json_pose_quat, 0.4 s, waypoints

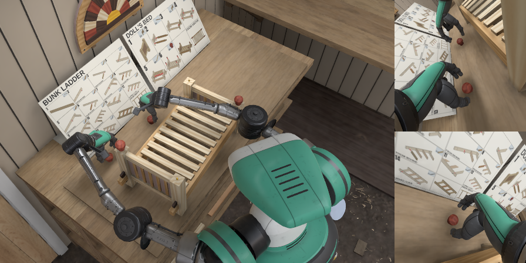R 751 25 69, 0 0 -100, 100 -8 0, 61, tips 15 9 124, 24 85 125, 6 85 125, -10 40 66, -22 39 60. L 702 257 67, 0 0 -100, -43 90 0, 61, tips 15 -8 124, 24 -85 125, 7 -84 125, -10 -40 66, -22 -39 59. Base. Camera -129 480 1320, 45 -36 -82, -63 -78 0
{"right": {"position": [0.751, 0.025, 0.069], "rotation": [0.001, 0.735, 0.679, 0.002], "gripper": 0.061, "thumb": [0.015, 0.009, 0.124], "index": [0.024, 0.085, 0.125], "middle": [0.006, 0.085, 0.125], "ring": [-0.010, 0.040, 0.066], "little": [-0.022, 0.039, 0.060]}, "left": {"position": [0.702, 0.257, 0.067], "rotation": [0.000, 0.220, -0.976, 0.001], "gripper": 0.061, "thumb": [0.015, -0.008, 0.124], "index": [0.024, -0.085, 0.125], "middle": [0.007, -0.084, 0.125], "ring": [-0.010, -0.040, 0.066], "little": [-0.022, -0.039, 0.059]}, "base": [0.000, 0.000, 0.000]}

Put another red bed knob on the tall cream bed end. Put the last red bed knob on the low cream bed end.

{"right": {"position": [0.753, 0.024, 0.043], "rotation": [0.002, 0.734, 0.679, -0.003], "gripper": 0.048, "thumb": [0.015, 0.016, 0.124], "index": [0.024, 0.077, 0.125], "middle": [0.006, 0.077, 0.125], "little": [-0.021, 0.039, 0.059]}, "left": {"position": [0.705, 0.257, 0.041], "gripper": 0.047, "thumb": [0.015, -0.017, 0.124], "index": [0.024, -0.077, 0.125], "middle": [0.007, -0.077, 0.125], "little": [-0.021, -0.039, 0.060]}}
